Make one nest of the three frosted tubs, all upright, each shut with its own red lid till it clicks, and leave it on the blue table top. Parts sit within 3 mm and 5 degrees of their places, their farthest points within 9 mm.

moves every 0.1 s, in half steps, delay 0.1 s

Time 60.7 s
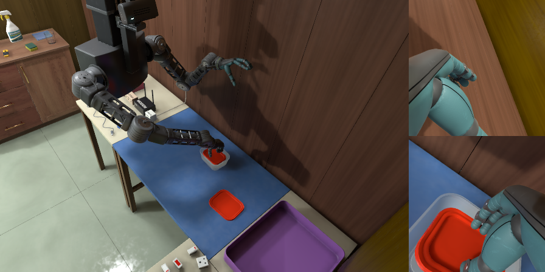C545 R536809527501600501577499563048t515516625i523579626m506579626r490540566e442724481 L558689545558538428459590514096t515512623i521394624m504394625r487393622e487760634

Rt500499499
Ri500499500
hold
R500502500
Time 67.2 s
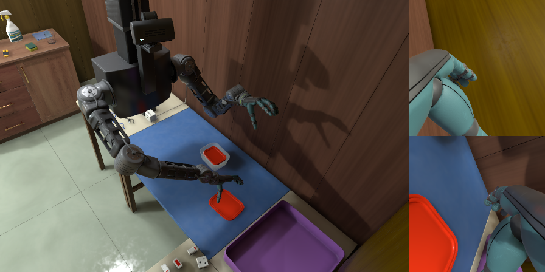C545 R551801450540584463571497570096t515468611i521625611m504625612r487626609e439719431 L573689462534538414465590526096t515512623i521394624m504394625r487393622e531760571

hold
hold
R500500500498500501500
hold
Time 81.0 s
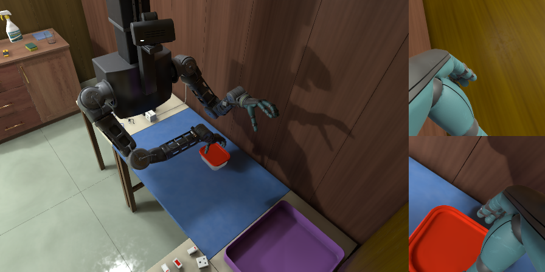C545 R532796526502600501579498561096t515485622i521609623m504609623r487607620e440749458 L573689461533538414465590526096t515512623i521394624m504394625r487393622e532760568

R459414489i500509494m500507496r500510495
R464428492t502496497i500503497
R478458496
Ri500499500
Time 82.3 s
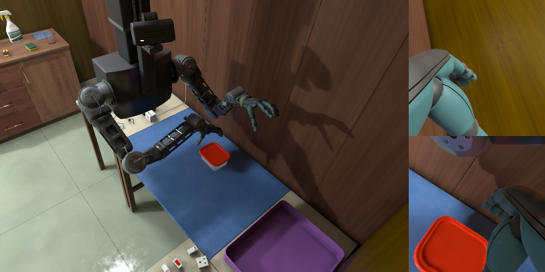C545 R524778523502600501579498562096t516474615i521619616m504619617r487620614e439742447 L573689461533538414465590526096t515512623i521394624m504394625r487393622e532760568

done
